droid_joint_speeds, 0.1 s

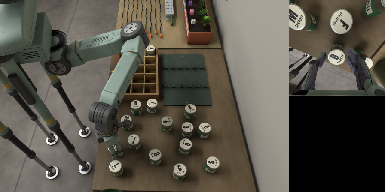R joints 5 108 84 115 71 87 -136, 403 -393 73, 0 0 -100, 25 -97 0, 63. Torso joints 562. Base. Camera 481 -780 930, 8 57 -82, 98 -19 -3

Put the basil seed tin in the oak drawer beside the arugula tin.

[-0.01, -0.01, 0.01, 0.00, 0.01, -0.01, 0.01, 0.64, 0.000, 0.000, 0.000, 0.00]
